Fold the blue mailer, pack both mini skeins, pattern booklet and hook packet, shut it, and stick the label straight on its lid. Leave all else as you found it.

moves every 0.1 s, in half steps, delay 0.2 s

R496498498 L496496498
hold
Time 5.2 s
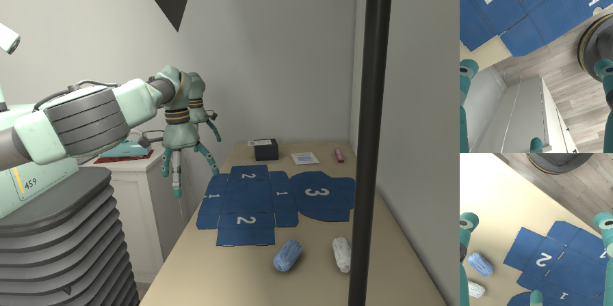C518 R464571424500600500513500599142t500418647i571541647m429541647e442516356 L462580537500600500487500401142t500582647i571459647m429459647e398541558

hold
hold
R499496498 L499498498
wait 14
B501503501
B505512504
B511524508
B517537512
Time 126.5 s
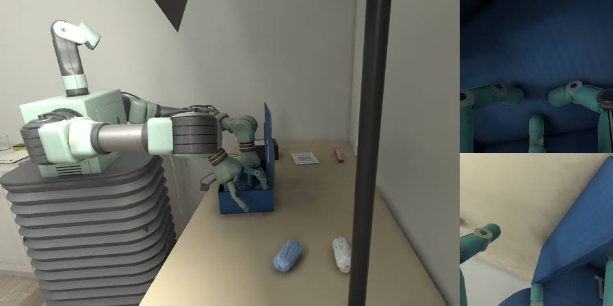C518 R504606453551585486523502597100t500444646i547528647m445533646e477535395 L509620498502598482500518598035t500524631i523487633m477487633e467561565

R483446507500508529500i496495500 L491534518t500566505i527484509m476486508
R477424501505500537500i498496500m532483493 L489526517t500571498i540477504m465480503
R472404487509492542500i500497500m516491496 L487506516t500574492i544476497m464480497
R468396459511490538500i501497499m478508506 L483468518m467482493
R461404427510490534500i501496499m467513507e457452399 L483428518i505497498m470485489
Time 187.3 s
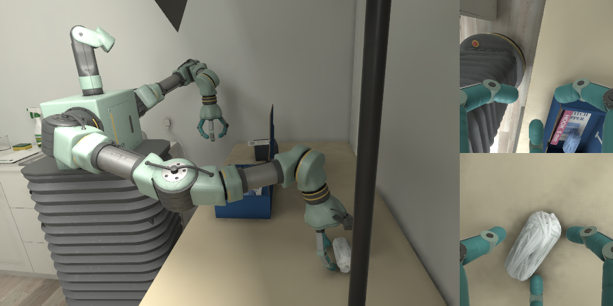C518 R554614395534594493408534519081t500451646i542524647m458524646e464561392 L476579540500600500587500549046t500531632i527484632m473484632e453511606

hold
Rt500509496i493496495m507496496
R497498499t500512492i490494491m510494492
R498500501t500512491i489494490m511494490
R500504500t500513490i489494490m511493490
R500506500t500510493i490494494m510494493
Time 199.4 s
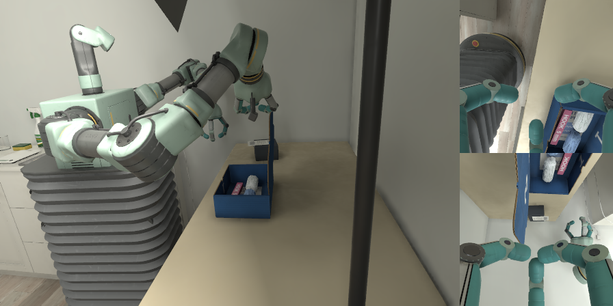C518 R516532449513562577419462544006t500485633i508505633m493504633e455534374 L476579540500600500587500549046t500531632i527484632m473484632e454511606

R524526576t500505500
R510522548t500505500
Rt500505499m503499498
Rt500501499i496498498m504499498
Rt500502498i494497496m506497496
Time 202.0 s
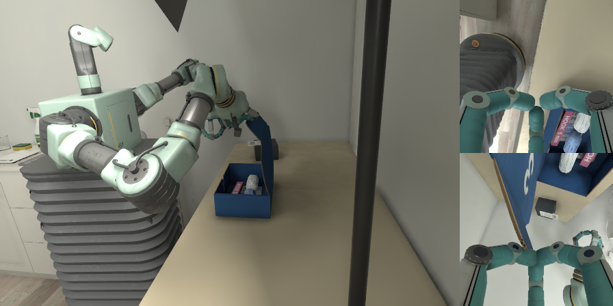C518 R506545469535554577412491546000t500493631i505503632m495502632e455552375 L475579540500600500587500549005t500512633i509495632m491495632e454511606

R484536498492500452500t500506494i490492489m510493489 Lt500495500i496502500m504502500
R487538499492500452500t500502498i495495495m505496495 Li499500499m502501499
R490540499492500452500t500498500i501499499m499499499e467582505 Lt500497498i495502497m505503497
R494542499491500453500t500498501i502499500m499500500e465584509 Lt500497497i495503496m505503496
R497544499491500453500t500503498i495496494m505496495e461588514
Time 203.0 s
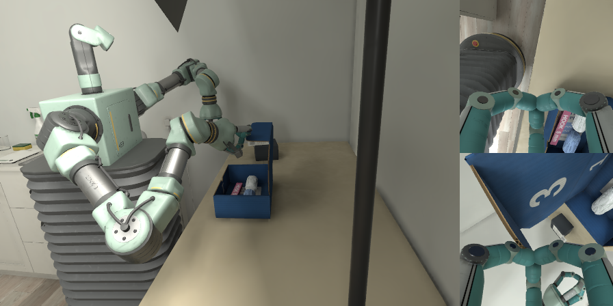C518 R504560469562532572425550543000t500491629i506501630m493500630e442579375 L476579540500600500587500549000t500508633i507497634m494496634e454510606

R505526497t500495503i505502503m496503503
R503514498498500489500
hold
Ri501501501m499501501
Rt500501501
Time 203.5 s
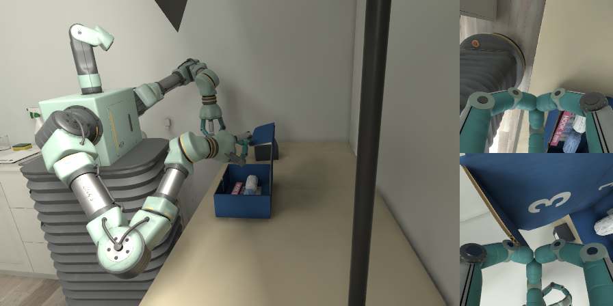C518 R506566468567522570436565541006t500487631i509502632m491502632e434590377 L476579540500600500587500549000t500508633i507497634m494496634e454510606

Rt500499500i500502500m499502500
Rt500503497i495499495m505499495
Rt500508493i488495489m512494489
Rt500512491i484492485m517491485
R497498499t500510494i486494489m514493489
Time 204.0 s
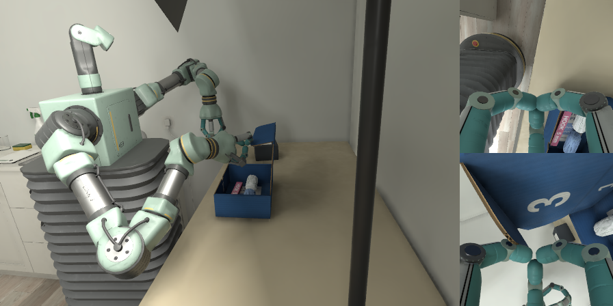C518 R506566468568522570436565541004t500487631i508503630m492503630e434591377 L476579540500600500587500549000t500508633i507497634m494496634e454510606

R491484501501500504500t500507496i488495491m512495491 L514496500496510498500
R482464502502500511500t500503499i493497496m507497496 L535494503489522495500
R473438499507500524500t500499500i498500499m502500499 L565492505482536491500
R467424493508500538500t500496502i502502502m498502502e551412476 L587490507475548488500
R458422470508500545500t500497502e536394457 L602490509471556485500
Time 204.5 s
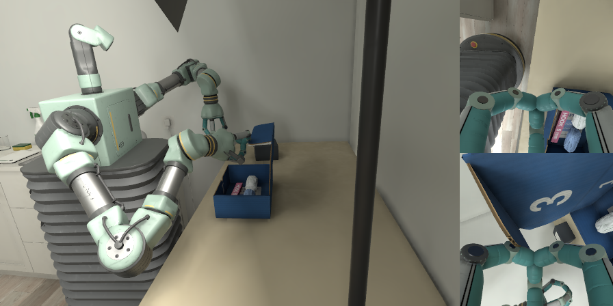C518 R505563468567523571434563541000t500490629i506501629m494501629e435589377 L479579540501600497590500543000t500508633i507497634m494496634e453511606

R450432442505498547500t500499501i500501501m500501500 L606490509468562485500
R452460409491496537500t500506497i493497495m507497494 L609488509468562485500
R464492387476490528500t500511493i486493488m514493488 L610488506468564485500
R485522373462482518500t500511493i486493488m514492488 L610486506470562484500
R506544369451474513500t500506496i490496492m510495492e446446444 L613488507469564482500
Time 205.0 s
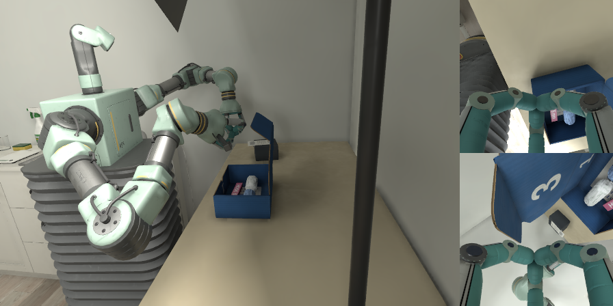C518 R497552459558539571420542542001t500490630i507501630m493502630e439570367 L499577541504597476600498507000t500508633i507497634m494496634e452516609

R530556372451466513500t500502499i495498497m505498497 L611490508469562482500
R550562380452458515500t500498502i500501501m500501501 L612490510467562483500
R566562389459452518500t500497502i502502502m498502502 L610492506468562485500
R574560398463450520500 L606492504470560484500
R575560424467452519500 L588500485474552486500
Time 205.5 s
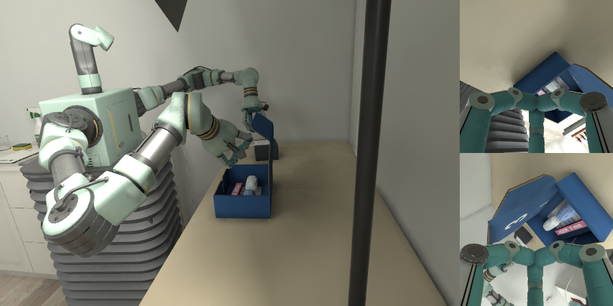C518 R500562434539566564410542512000t500489630i507502630m493502630e430558356 L521575542498589455593485467000t500508633i507497634m494496634e459521604

R571562458471458517500t500505497i493497495m507496495 L563508461480540487500i495502497
R557556498479468512500t500510493i486493488m513493488 L532518443487526492500
R538546532t500511492i485492487m515492486 L510520438
R519528543t500507495i488494491m511494490 L495516453
R508512533t500503498i493497495m506497495 L493506471
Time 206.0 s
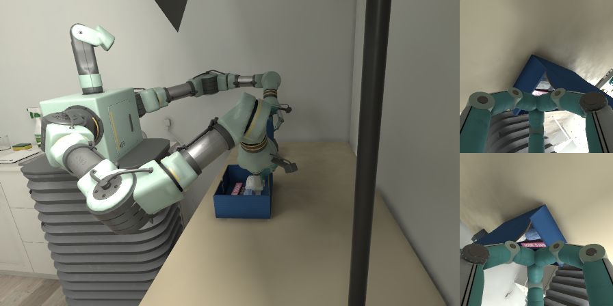C518 R513575423512581558407530478000t500491630i506502629m494502629e444554365 L535576536489582444578472444000t500508633i507497634m494496634e473526588

R501504516t500499501i498500500m501500500
Rt500497502i501502502m498502502 Lt500498498
Rm498501501
L497498499
Rt500505497i494496495m507496494
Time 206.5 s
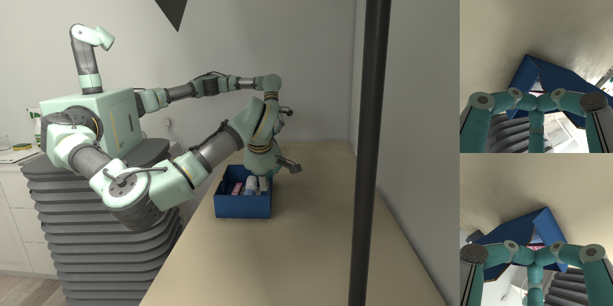C518 R515578428511582557407529476002t500489631i507502631m493503631e448556369 L535578531489582444577471443000t500508633i507497634m494497634e474527586

Rt500510493i487493488m514493488
Rt500511492i485492486m516492487
R497498502t500508495i489494490m512495491 L494496502
Rt500503498i494497495m507497495 Lt500497498
Rt500499500i499500499m502500499
Rt500497501i502501501m499501501
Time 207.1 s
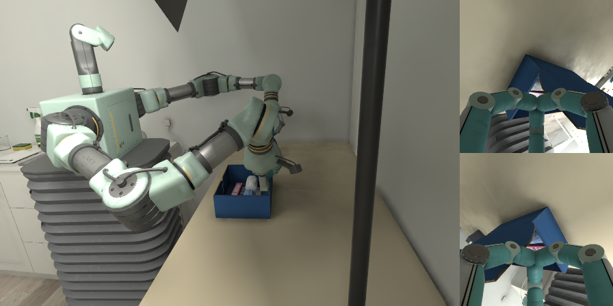C518 R515578428511582557407529476000t500491630i506502630m494501629e448556369 L535578531489582444577472443000t500508633i507497634m493497634e474527586

Rt500498501 L497498499
Rt500499501m499501501
Rt500505497i493497495m506497495
Rt500510493i486493488m513493489
Rt500512492i485492486m515492487
Rt500507496i490495492m510495492
Rt500502499i495498497m505498497
R501496502t500498502i500501501m500501501 L497498495
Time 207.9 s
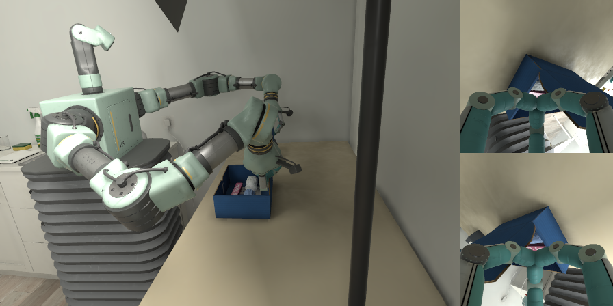C518 R515578428511582557407529476000t500491630i506502629m494502629e448556369 L535578531489582444577472443000t500508633i507497634m493497634e474527587

R508496509500498500500t500497502i502501502m499501502 L496498483500498500500
R513498513t500498501i501501501m499501501 L498498475
R511498517t500501500i499500499m501500500 L497498473
R506498516t500506496i492496493m508496493 L496498479
R498498511t500511492i486492487m514493487 L491496487
R487498509i486492487m514493487 L484496494
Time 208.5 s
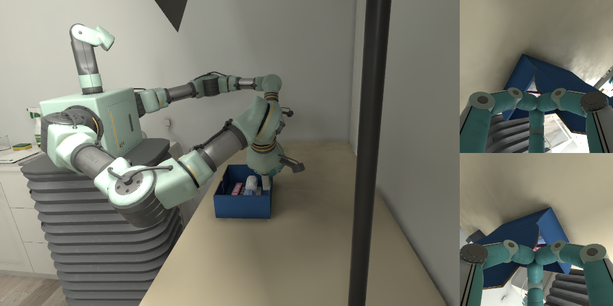C518 R517578430510582557408529475001t500489631i507503631m493502631e450556371 L535578528489582444578472444000t500508633i507497634m493497634e474527586

R475498509t500508495i487493490m512493490 L472498497t500494497i490505493m510505493
R464500514t500509494i486493488m514493488 L461500499t500489492i484508486m516509486
R459502518i485493488 L455502497t500487490i480510481m520511481
R458504520 L452502493i481510482e480498528
R461504524i485492488m515492488 L455502489t500491493i485508487m515509487
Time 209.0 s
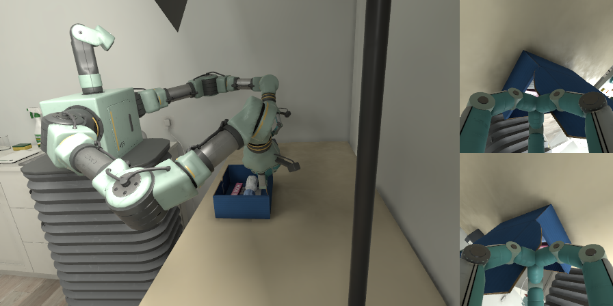C518 R514578431511582556408529475000t500492630i506502630m494502629e449556370 L531578528490582444578471444000t500506632i506497633m495496633e473527588

R466504528500502500500t500509494 L457502485500498500500t500491492i485509486m515509486
R468502531500506500500i484492488 L461502480500494500500t500489490i483510483m517511483
R471502532500512500500m516492488 L461502478500488500500t500492493i487508487m513509487
R473502532501516502500t500510493i484492487 L466502477500484500500t500496496i492505492m508506492
R476502533501520502500t500502502i498500502m502500502 L466500477500482500500t500500499i497502497m503503497
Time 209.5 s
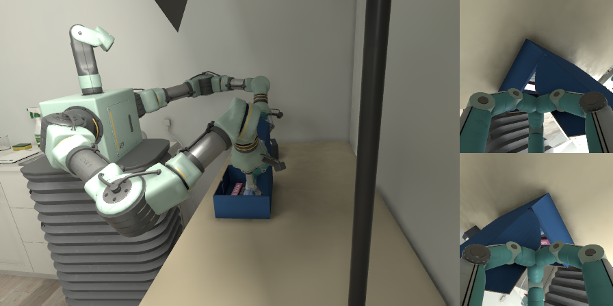C518 R508579435512582556407529477000t500492630i506502630m494502630e446558367 L524579526491582443579471446000t500506631i506497632m495497632e468527595

R477500534501522502500m502500502 L467500476500478500500t500501500i499501499m501502499
R479500538500520500500t500503502 L468498471500480500500t500501500i499501499m501502499
R480502547500514500500t500502498i496499497m503499498 L467500462i498502498m502503498
R485502550t500508494i488494491m511494492 L470502455500492500500t500494496i491506492m509506491
R490504547t500513489i482490484m517490485 L475504454t500489492i485509485m515509484
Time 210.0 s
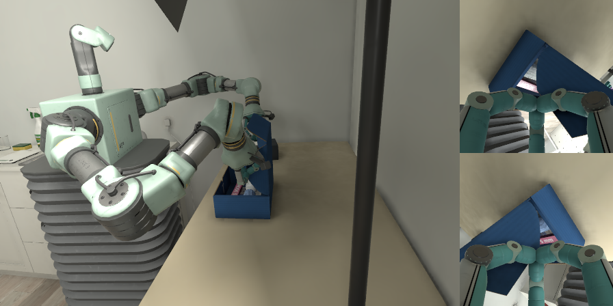C518 R504579441519582554405529489000t500492634i507503634m494504633e444559366 L518579522499582443585471457000t500508631i507497632m494497632e464527600

R496504541t500514489i481490483m518490484 L481504460m515509485
R499502534t500510493i487493489m513493490 L487502466t500494496i490506492m510506492
R499500524t500507495i490495493m510495493 L492500477t500502502i502499502m498500502
R497498507500500500500t500508494i488494491m512494491 L495498496m498499502
R493496483t500510493i486493489m513493489 L499494517t500502502
